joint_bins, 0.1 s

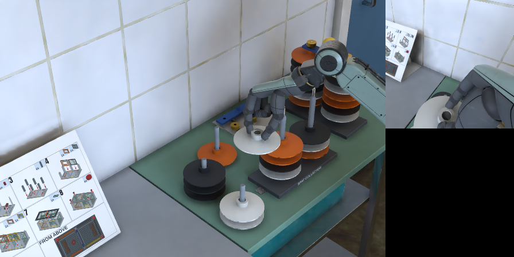R joints -32 -5 129 10 -81 25, 420 309 255, -12 39 -91, 95 31 0, 13, tips 20 33 149, 21 77 150, 8 53 77, -14 50 69. Torso joints 794. Base. Camera -613 1113 1213, 70 -41 -59, -53 -85 -3

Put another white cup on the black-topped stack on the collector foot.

141 131 135 137 116 120 0 128 128 128 128 128 128 128 128 128 128 128 128 128 128 128 128
